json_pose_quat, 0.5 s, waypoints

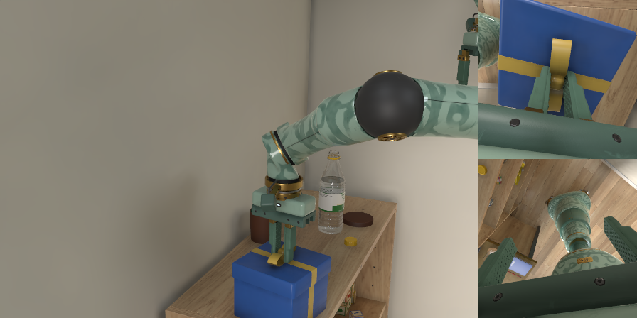R 409 47 1445, 0 0 -100, 0 -100 0, 110. L 291 588 1175, 0 0 -100, 82 57 0, 17. Camera -639 1014 1663, 90 -33 -28, -34 -94 0
{"right": {"position": [0.409, 0.047, 1.445], "rotation": [0.000, -1.000, -0.001, 0.001], "gripper": 0.110}, "left": {"position": [0.291, 0.588, 1.175], "rotation": [0.002, 0.465, 0.885, 0.000], "gripper": 0.017}}

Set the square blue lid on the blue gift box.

{"left": {"position": [0.292, 0.588, 1.167], "gripper": 0.008}}
